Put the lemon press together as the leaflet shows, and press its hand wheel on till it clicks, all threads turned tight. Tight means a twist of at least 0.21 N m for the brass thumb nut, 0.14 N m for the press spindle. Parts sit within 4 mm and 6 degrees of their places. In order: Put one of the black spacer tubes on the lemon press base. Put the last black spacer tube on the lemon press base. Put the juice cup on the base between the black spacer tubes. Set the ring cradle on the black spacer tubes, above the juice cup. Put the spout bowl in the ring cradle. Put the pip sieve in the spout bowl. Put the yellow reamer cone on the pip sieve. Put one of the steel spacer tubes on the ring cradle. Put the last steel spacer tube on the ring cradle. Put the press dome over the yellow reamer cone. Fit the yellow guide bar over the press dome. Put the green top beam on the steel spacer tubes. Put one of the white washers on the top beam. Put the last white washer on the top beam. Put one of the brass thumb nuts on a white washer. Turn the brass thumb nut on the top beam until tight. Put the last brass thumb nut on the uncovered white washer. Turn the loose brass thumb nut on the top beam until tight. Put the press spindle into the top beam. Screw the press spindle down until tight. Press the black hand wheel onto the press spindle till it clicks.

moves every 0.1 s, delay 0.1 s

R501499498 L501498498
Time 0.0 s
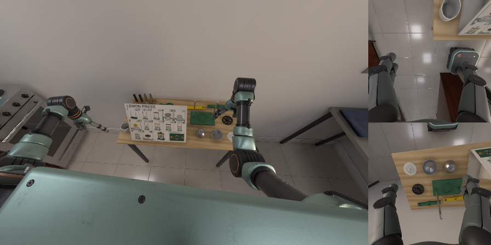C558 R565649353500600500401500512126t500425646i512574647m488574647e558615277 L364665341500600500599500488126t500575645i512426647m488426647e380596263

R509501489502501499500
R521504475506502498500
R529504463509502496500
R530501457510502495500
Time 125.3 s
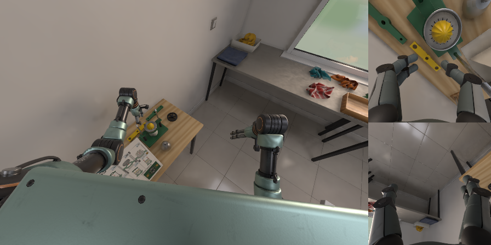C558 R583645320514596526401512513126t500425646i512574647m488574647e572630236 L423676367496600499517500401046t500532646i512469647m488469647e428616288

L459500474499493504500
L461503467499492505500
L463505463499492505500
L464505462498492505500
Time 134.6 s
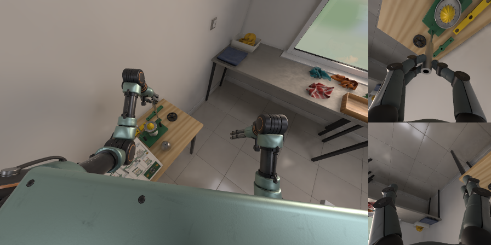C558 R583645320515596526401512513126t500425646i512574647m488574647e572630236 L451644378508596527400507503009t500511645i512486646m488485646e439617289

L500504498
L500504499
L500504499
L500502498
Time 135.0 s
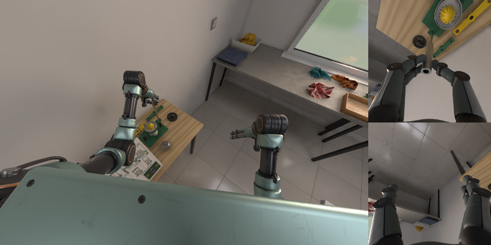C558 R583645320515596526401512513126t500425646i512574647m488574647e572630236 L451646378508596527400507503009t500511645i512486646m488485646e439617288

hold
hold
hold
hold
L500505499t500486493m500512496
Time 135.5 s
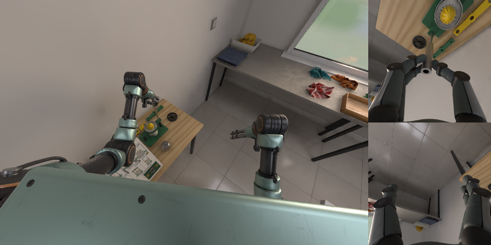C558 R583645320515596526401512513126t500425646i512574647m488574647e572630236 L451647378508596527400507503009t500511645i512486646m488485646e439618287

L500522499
L500536499
L499539499
L499539498
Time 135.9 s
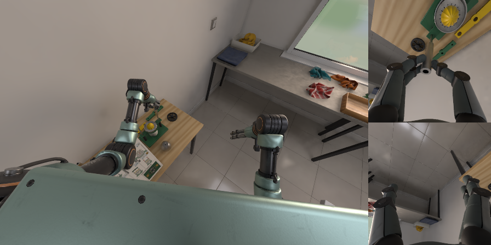C558 R583645320515596526401512513126t500425646i512574647m488574647e572630236 L451658378508596527400507503009t500510645i512486646m488484647e439619285

L500537499
L500530499
L500519499
L500508499
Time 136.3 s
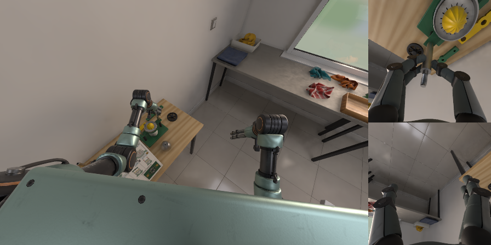C558 R583645320515596526401512513126t500425646i512574647m488574647e572630236 L451674378508596527400507503008t500510645i512486646m488484647e440620283

hold
hold
L499500498t500492496i500507497m500507497
L498499495t500499500i500501500m500501500
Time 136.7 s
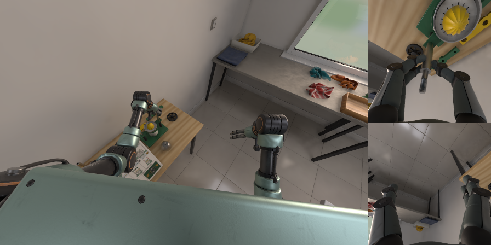C558 R583645320515596526401512513126t500425646i512574647m488574647e572630236 L451675378508596527400507503008t500510645i512485646m488484646e440620283

L495494483t500501500i500499500m500499500
L490489472t500503500i500497500m500498500
L479490469500495501500t500504500i500495500m500501498
L468493475501489501500t500509500i500493500m500498498
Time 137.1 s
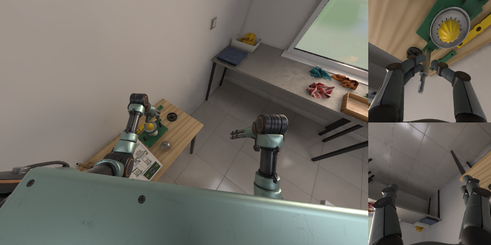C558 R583646320514596526401511513126t500425646i512574647m488574647e571630235 L448672370507596527400507502013t500512645i512484646m488480647e437623276

L460497477501482500500t500516500i500486500m500488499
L455498477501477501500t500517500m500488500
L454498477502473502500m500492500
L455499477502470502500
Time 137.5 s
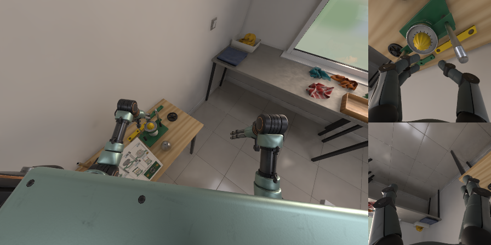C558 R583645320515596526401512513126t500425646i512574647m488574647e572630236 L430671361497595530404506473040t500528645i512472647m488471646e425625266

L455499476502468502500
L454499475502465503500
L455501474501464504500
L456503473501464504500
